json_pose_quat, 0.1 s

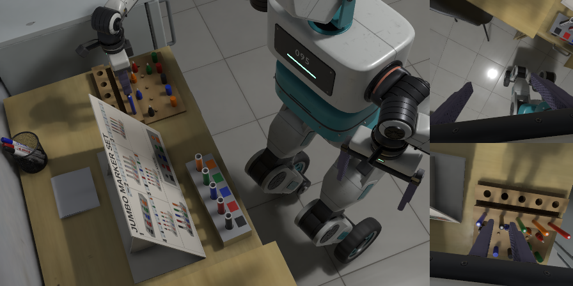R 440 -410 112, 0 0 -100, -29 -96 0, 34. L 249 330 306, 0 0 -100, 33 -94 0, 128. Base. Camera 820 625 1398, -30 -46 -84, -79 61 -6
{"right": {"position": [0.440, -0.410, 0.112], "rotation": [0.002, 0.989, -0.147, 0.000], "gripper": 0.034}, "left": {"position": [0.249, 0.330, 0.306], "rotation": [0.002, 0.986, 0.168, 0.001], "gripper": 0.128}, "base": [0.000, 0.000, 0.000]}

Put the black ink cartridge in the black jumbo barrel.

{"right": {"position": [0.439, -0.410, 0.112], "gripper": 0.009}}
